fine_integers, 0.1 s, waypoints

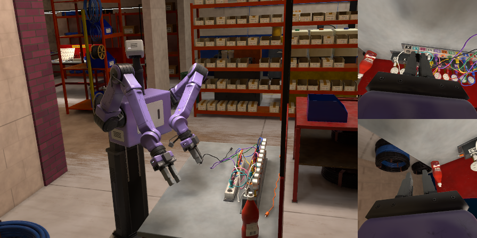R 574 -292 187, 68 -6 -73, 9 100 0, 27. L 475 -10 159, 47 17 -86, -35 94 -1, 13. Base. Camera 1528 -1254 859, -66 70 -29, 73 68 -5
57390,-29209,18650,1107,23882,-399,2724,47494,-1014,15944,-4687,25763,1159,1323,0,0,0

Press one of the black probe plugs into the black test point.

57391,-29106,18650,1021,23879,-364,2724,54017,-1938,16429,-3776,24397,1212,0,-3,0,6
